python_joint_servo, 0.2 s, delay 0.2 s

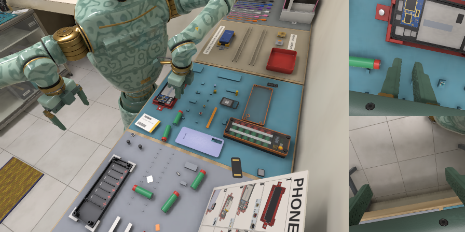R joints 102 90 -66 138 153 -130 67, 342 -359 100, 0 1 -100, -50 87 1, 110. L joints 128 13 -109 98 144 -87 129, 467 8 61, -11 -5 -99, -47 88 1, 18. Torso joints 197. Base. Camera 941 -293 610, -56 31 -77, 57 81 -9
right.servo_j([1.781, 1.570, -1.155, 2.404, 2.674, -2.273, 1.170])
right.gripper.move(0.110)
left.servo_j([2.242, 0.231, -1.909, 1.706, 2.508, -1.514, 2.251])
left.gripper.move(0.018)
torso.move(0.197)
base.move(0.000, 0.000, 0.000)

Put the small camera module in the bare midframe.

left.servo_j([2.115, 0.295, -1.899, 1.364, 2.671, -1.723, 1.961])
